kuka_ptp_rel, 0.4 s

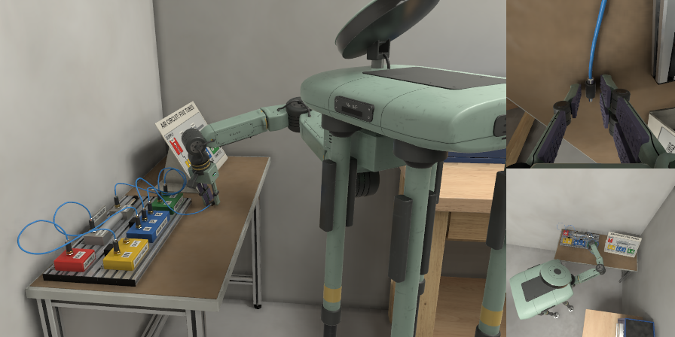R joints 12 107 -99 99 -87 93 -42, 693 241 827, 20 -28 -94, 81 59 0, 26. Torso joints 599. Base. Camera -723 735 1462, 86 -40 -33, -43 -90 -2

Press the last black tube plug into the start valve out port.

PTP_REL {A1 0.09, A2 0.06, A3 0.06, A4 0.20, A5 -0.08, A6 -0.08, A7 0.20}
GRIP(0.0)
